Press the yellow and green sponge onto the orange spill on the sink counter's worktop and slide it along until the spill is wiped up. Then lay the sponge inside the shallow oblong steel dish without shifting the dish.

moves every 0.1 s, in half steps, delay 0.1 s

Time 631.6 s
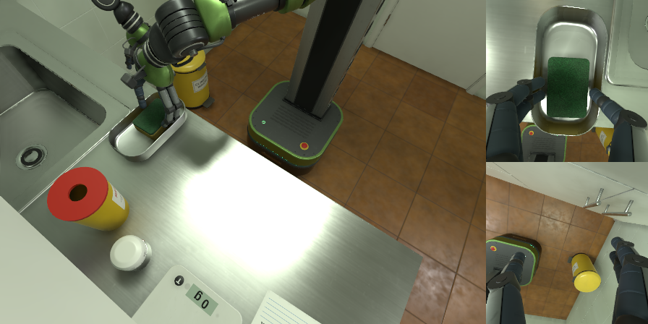C563 R428660419496600497403497522126t500425646i512574647m488574647e488585466 L451627349480594473418500558068t500544646i512458647m488459647e553557393

L506488502
L506476502
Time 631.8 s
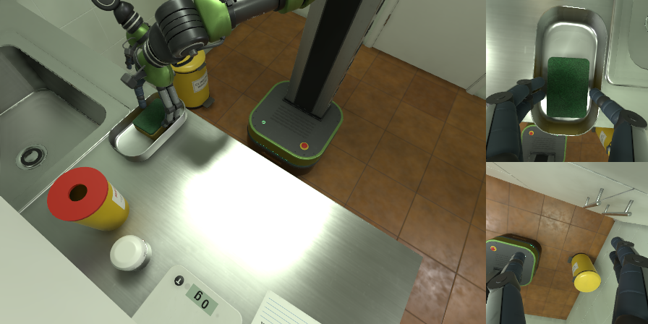C563 R428660419496600497403497522126t500425646i512574647m488574647e488585466 L451627349480594473418500558068t500543646i512458647m488459647e553557393

L506454502
L508434502497500503500
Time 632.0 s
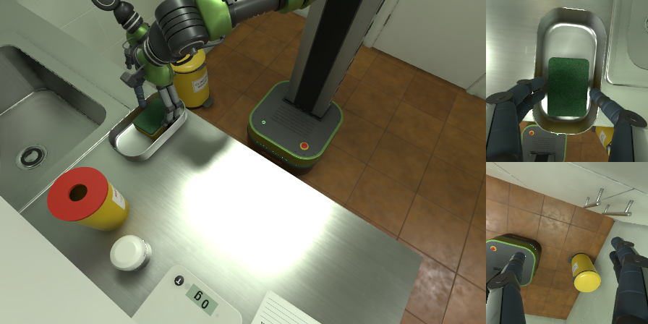C563 R428660419496600497403497522126t500425646i512574647m488574647e488585466 L452626349480594473418500558068t500543646i512458647m488458647e554558393

L518414509492500506500
L538408519487500509500
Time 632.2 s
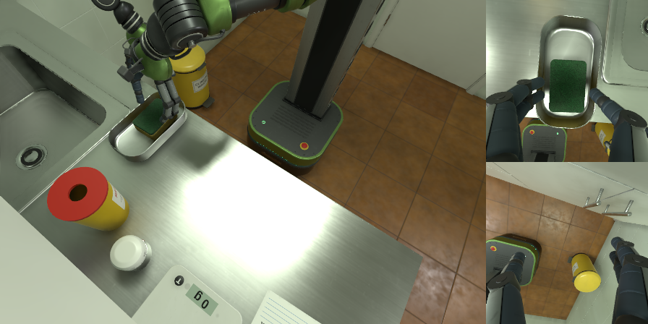C563 R428660419496600497403497522126t500425646i512574647m488574647e488585466 L452621349480594472418500558068t500543646i512458647m488458647e555560393

L568414533485498508500
L590430541485498508500
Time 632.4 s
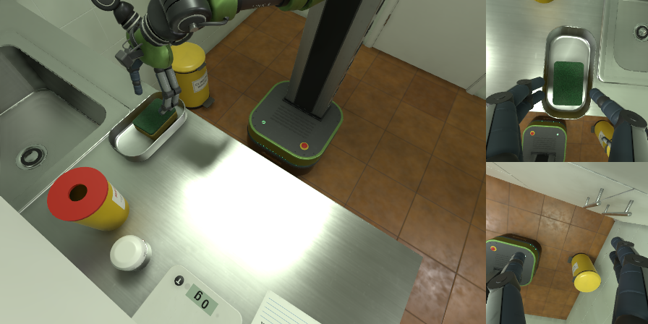C563 R428660419496600497403497522126t500425646i512574647m488574647e488585466 L454613350478592469418500558068t500543646i512458647m488458647e558566396

L599446546487498509500
L592456542490498508500
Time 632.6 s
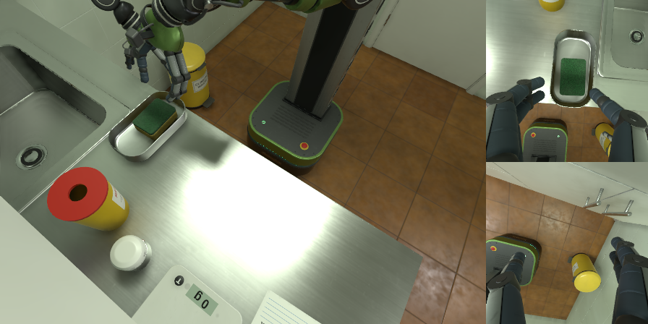C563 R428660419496600497403497522126t500425646i512574647m488574647e488585466 L460606353475590465418500557068t500543646i512458647m488458647e565574400

L572466532490500506500
L548478521
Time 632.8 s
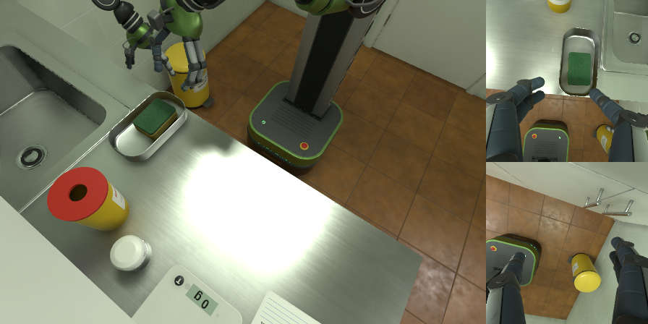C563 R428660419496600497403497522126t500425646i512574647m488574647e488585466 L469602357473588462418500557068t500543646i512458647m488458647e572581404

L526488511496500501500
hold
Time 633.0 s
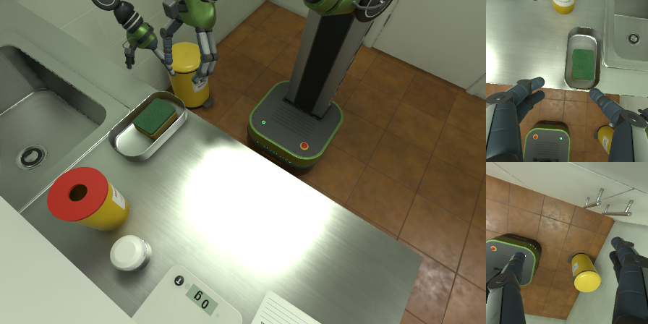C563 R428660419496600497403497522126t500425646i512574647m488574647e488584466 L473600359472587460418500557068t500543646i512458647m488458647e576584406

L506498502
hold
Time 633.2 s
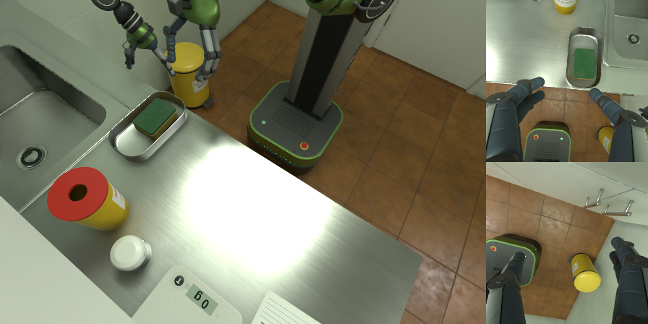C563 R428660419496600497403497522126t500425646i512574647m488574647e488584466 L474599359472587459418500557068t500543646i512458647m488458647e577585406

hold
hold
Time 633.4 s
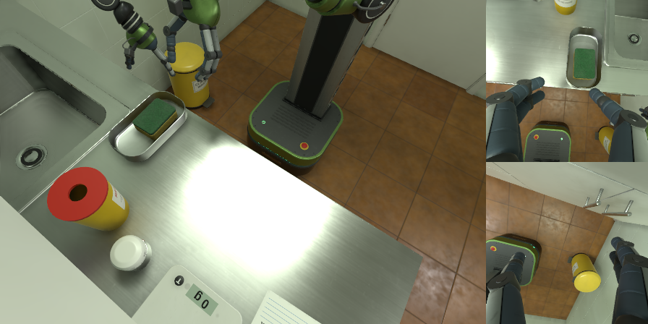C563 R428660419496600497403497522126t500425646i512574647m488574647e488584466 L474600359472587459418500557068t500543646i512458647m488458647e577585406

hold
L502498501
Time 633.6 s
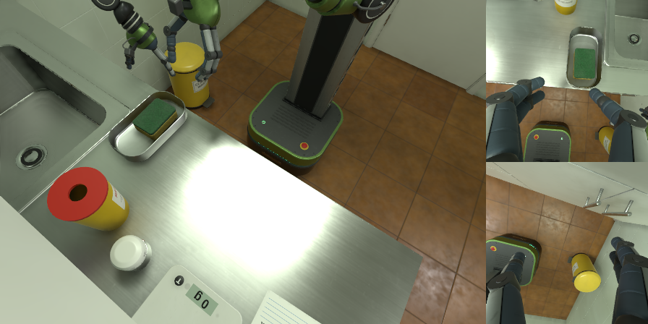C563 R428660419496600497403497522126t500425646i512574647m488574647e488585466 L475599359472587459418500557068t500543646i512458647m488458647e577585406

L500498500
hold
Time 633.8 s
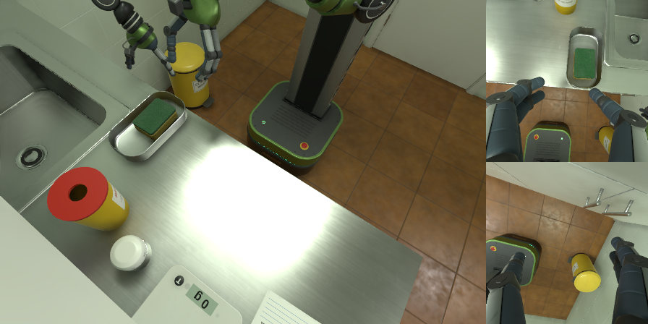C563 R428660419496600497403497522126t500425646i512574647m488574647e488585466 L475599359472587459418500557068t500543646i512458647m488458647e577585406

hold
hold
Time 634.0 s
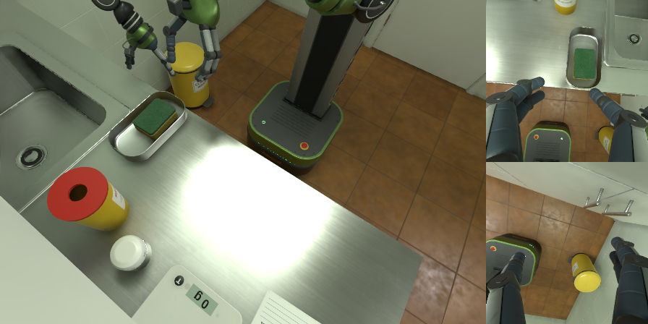C563 R428660419496600497403497522126t500425646i512574647m488574647e488585466 L474599359472587459418500557068t500543646i512458647m488458647e577585406

hold
hold
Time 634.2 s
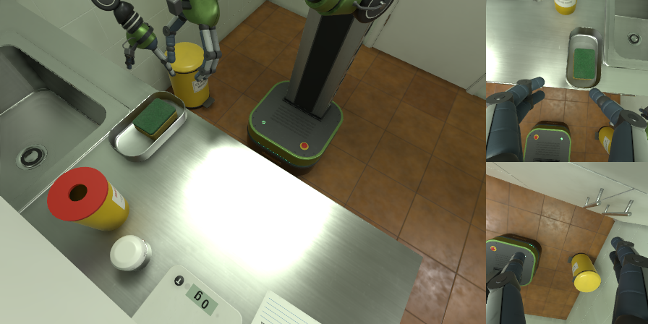C563 R428660419496600497403497522126t500425646i512574647m488574647e488585466 L474599359472587459418500557068t500543646i512458647m488458647e577585406

hold
hold
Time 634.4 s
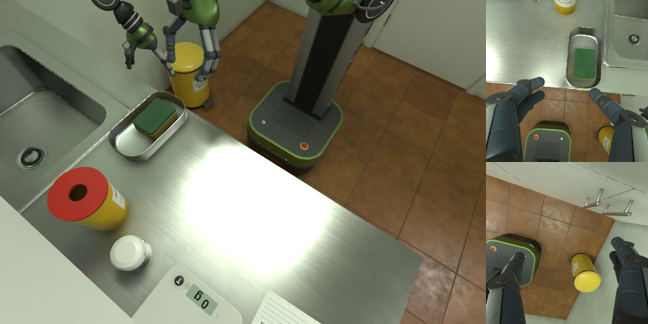C563 R428660419496600497403497522126t500425646i512574647m488574647e488585466 L474599359472587459418500557068t500543646i512458647m488458647e577585406

hold
hold
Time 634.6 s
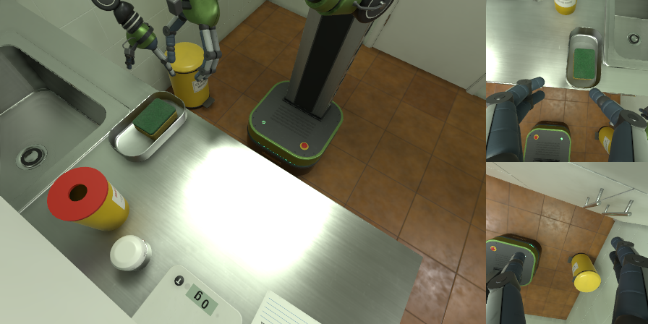C563 R428660419496600497403497522126t500425646i512574647m488574647e488585466 L474599359472587459418500557068t500543646i512458647m488458647e577585406

hold
hold
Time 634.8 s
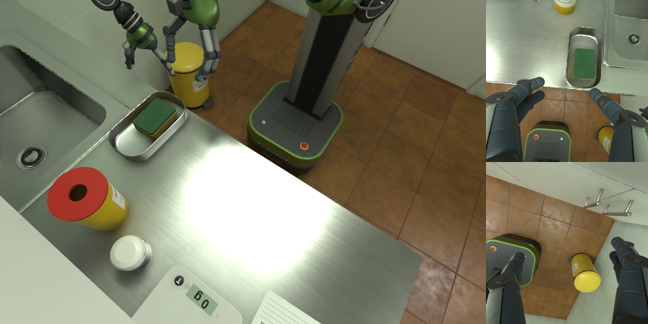C563 R428660419496600497403497522126t500425646i512574647m488574647e488585466 L474599359472587459418500557068t500543646i512458647m488458647e577585406

hold
hold
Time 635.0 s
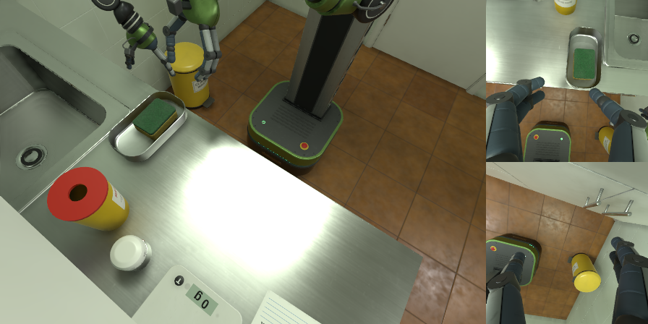C563 R428660419496600497403497522126t500425646i512574647m488574647e488585466 L474599359472587459418500557068t500543646i512458647m488458647e577585406

hold
hold
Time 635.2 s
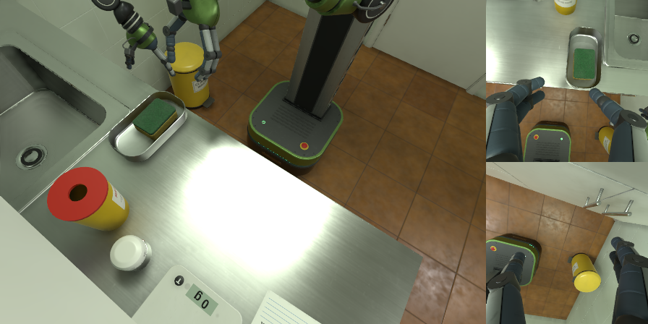C563 R428660419496600497403497522126t500425646i512574647m488574647e488585466 L474599359472587459418500557068t500543646i512458647m488458647e577585406

hold
hold
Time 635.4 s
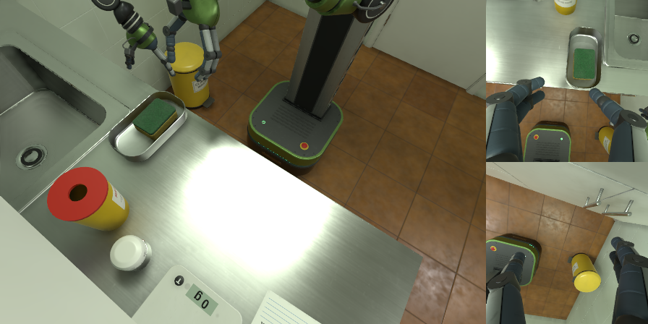C563 R428660419496600497403497522126t500425646i512574647m488574647e488585466 L474599359472587459418500557068t500543646i512458647m488458647e577585406

done
